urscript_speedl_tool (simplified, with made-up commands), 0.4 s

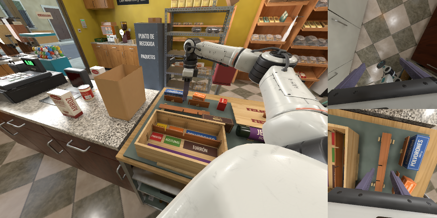R 129 338 563, 0 100 0, 28 0 96, 59. L -451 381 -272, 0 100 0, -18 0 98, 128. Base. Head -40 38. Camera 474, 0 62 79, 100 0 0

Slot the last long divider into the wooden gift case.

right: speedl(in_tool([0.002, -0.003, 0.124, 0.00, 0.00, 0.00]), a=5)
right: rq_move(138)
left: speedl(in_tool([0.000, 0.000, 0.000, 0.00, 0.00, 0.00]), a=5)
left: rq_move(0)
set_base([0.000, 0.000, 0.000])
set_head([0.00, 0.00])
